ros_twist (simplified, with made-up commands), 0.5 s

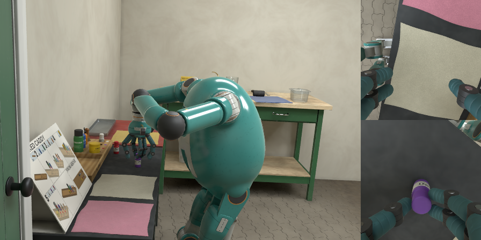R 322 -155 864, 1 0 -100, -43 90 0, 18, tips 0 -19 146, 12 17 147, -12 16 147. L 355 157 960, 1 0 -100, 100 -1 1, 69, tips 0 44 145, 12 -42 146, -12 -42 146. Base. Camera 548 1706 1461, -22 -95 -22, -98 21 5

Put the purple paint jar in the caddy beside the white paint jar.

right_twist: {linear: {x: 0.006, y: -0.010, z: 0.036}, angular: {x: 0.00, y: 0.00, z: 0.00}}
right_gripper: {position: 0.001}
right_thumb: {thumb_x: 0.000, thumb_y: 0.014, thumb_z: -0.006}
right_index: {index_x: 0.000, index_y: -0.014, index_z: -0.005}
right_middle: {middle_x: 0.000, middle_y: -0.009, middle_z: -0.005}
left_twist: {linear: {x: 0.000, y: 0.000, z: 0.000}, angular: {x: 0.00, y: 0.00, z: 0.00}}
left_gripper: {position: 0.070}
left_thumb: {thumb_x: 0.000, thumb_y: 0.000, thumb_z: 0.000}
left_index: {index_x: 0.000, index_y: 0.000, index_z: 0.000}
left_middle: {middle_x: 0.000, middle_y: 0.000, middle_z: 0.000}
cmd_vel: {linear: {x: 0.000, y: 0.000}, angular: {z: 0.000}}
